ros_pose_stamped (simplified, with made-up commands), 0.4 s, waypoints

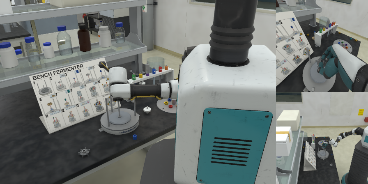R 374 -583 166, 44 -21 -87, -42 -91 0, 4, tips 18 32 107, 18 59 108, 6 44 66, -10 42 59, -22 41 54. Base. Camera 65 394 710, 18 -87 -46, -98 -18 -4
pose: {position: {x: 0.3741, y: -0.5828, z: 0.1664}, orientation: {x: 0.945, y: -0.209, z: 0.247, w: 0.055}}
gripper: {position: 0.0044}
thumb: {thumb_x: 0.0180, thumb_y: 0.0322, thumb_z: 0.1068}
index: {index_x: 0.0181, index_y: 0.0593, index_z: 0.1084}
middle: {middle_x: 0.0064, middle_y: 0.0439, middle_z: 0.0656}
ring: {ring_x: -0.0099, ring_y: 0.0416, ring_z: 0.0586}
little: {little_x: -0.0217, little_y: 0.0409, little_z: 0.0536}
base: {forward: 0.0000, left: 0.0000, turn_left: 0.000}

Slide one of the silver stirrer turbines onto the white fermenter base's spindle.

pose: {position: {x: 0.3735, y: -0.5829, z: 0.1589}, orientation: {x: 0.945, y: -0.209, z: 0.247, w: 0.055}}
gripper: {position: 0.0000}
thumb: {thumb_x: 0.0178, thumb_y: 0.0342, thumb_z: 0.1050}
index: {index_x: 0.0187, index_y: 0.0552, index_z: 0.1063}
middle: {middle_x: 0.0064, middle_y: 0.0439, middle_z: 0.0658}
ring: {ring_x: -0.0100, ring_y: 0.0416, ring_z: 0.0584}
little: {little_x: -0.0213, little_y: 0.0409, little_z: 0.0538}
base: {forward: 0.0001, left: 0.0001, turn_left: 0.000}
